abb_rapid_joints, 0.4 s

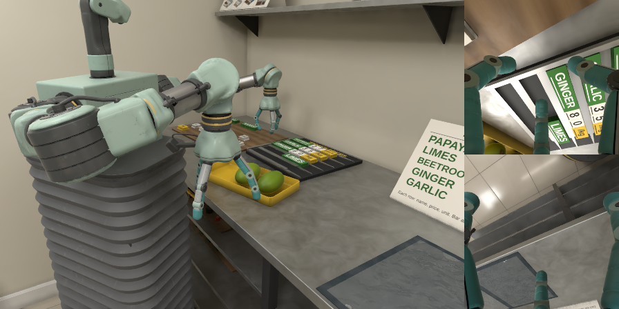R joints 100 31 -82 110 -120 122 129, 440 -110 188, 0 0 -100, 0 100 0, 142, tips 0 -82 147, 71 41 147, -71 41 147. L joints -47 76 65 82 -151 133 -4, 250 704 95, 0 0 -100, 41 91 0, 68, tips 0 42 147, 36 -21 147, -36 -21 146. Torso joints 344. Base. Camera 753 -662 523, -42 83 -36, 89 45 0
T_ROB_R: MoveAbsJ [99.6,30.7,-82.3,110.0,-120.2,122.4,128.6], vmax, fine, tool0;
T_ROB_R: g_MoveTo 142.1;
T_ROB_R: Set_thumb [0.0,-81.8,146.7];
T_ROB_R: Set_index [70.7,40.8,146.7];
T_ROB_R: Set_middle [-70.7,40.8,146.7];
T_ROB_L: MoveAbsJ [-46.9,76.2,64.7,82.1,-150.7,132.7,-4.2], vmax, fine, tool0;
T_ROB_L: g_MoveTo 67.8;
T_ROB_L: Set_thumb [0.0,42.4,146.8];
T_ROB_L: Set_index [36.0,-20.6,146.5];
T_ROB_L: Set_middle [-36.3,-20.8,146.5];
Set_torso [343.9];
Set_base [0.0,0.0,0.0];

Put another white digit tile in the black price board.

T_ROB_R: MoveAbsJ [99.5,30.9,-82.3,110.1,-120.2,122.4,128.5], vmax, fine, tool0;
T_ROB_L: MoveAbsJ [-46.9,76.2,64.8,82.4,-150.8,132.8,-4.1], vmax, fine, tool0;
T_ROB_L: g_MoveTo 67.4;
T_ROB_L: Set_index [35.8,-20.8,146.6];
T_ROB_L: Set_middle [-35.7,-21.1,146.7];
Set_base [13.0,-0.5,9.8];
